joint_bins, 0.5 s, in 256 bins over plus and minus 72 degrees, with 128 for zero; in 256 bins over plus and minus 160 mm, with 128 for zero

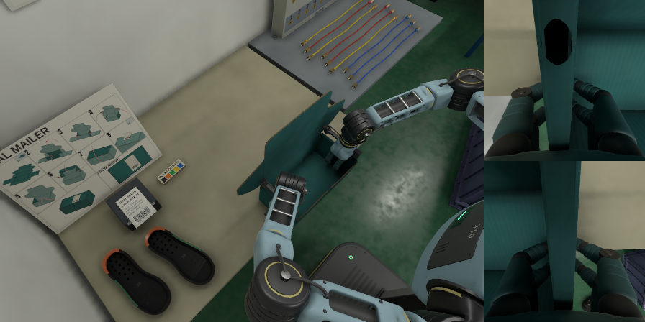R joints 74 41 -93 105 -106 80 -23, 440 -135 834, 0 0 -100, -3 -100 0, 14, tips 19 -14 131, 19 16 131, -19 15 131, -19 -16 131. L joints 100 35 -125 103 -88 60 -27, 449 149 833, 0 1 -100, -3 -100 -1, 4, tips 19 8 131, 19 -12 131, -19 -12 131, -19 8 130. Torso joints 691. Base. Camera 325 432 1722, 35 -33 -88, -70 -72 -1

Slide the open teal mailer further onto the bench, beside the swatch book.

129 125 129 120 131 129 120 10 128 130 128 128 126 127 128 126 127 128 130 127 127 125 130 121 131 130 124 0 128 128 128 128 128 128 128 128 128 128 128 128 128 128 128 128
